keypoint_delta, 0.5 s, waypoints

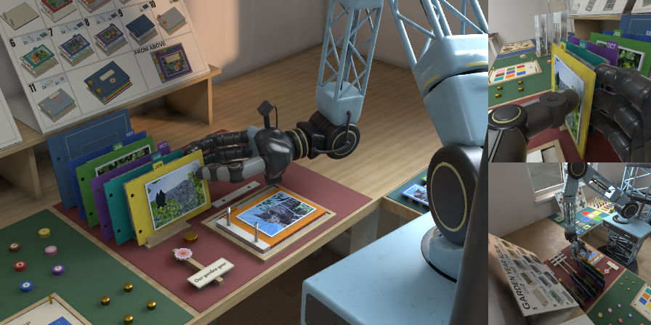R -74 654 1090, -90 6 -44, -42 18 89, 12, tips 0 -1 169, 30 35 178, 0 35 178, -30 34 178. Camera 747, 0 50 86, 100 0 0

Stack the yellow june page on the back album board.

R499499500495503511506499489t500508495i500486497m500486497r500486497
